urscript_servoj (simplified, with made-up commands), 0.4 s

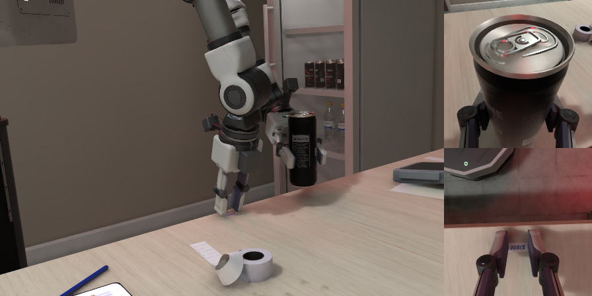R joints 96 -6 77 -153 33 27, 533 -150 18, -22 22 -95, 71 71 0, 23. L joints 85 -14 60 117 -53 23, 668 -72 83, 38 -84 -38, -91 -41 0, 50. Torso joints 773. Camera 705 -997 311, -20 96 -21, 98 19 -6
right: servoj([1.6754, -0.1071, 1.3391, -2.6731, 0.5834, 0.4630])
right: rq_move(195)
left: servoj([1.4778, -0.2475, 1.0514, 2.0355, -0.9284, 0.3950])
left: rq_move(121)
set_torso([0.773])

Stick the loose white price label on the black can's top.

right: servoj([1.6790, -0.1064, 1.3428, -2.6898, 0.5922, 0.4799])
right: rq_move(170)
left: servoj([1.4812, -0.2480, 1.0571, 2.0380, -0.9299, 0.3919])
left: rq_move(143)
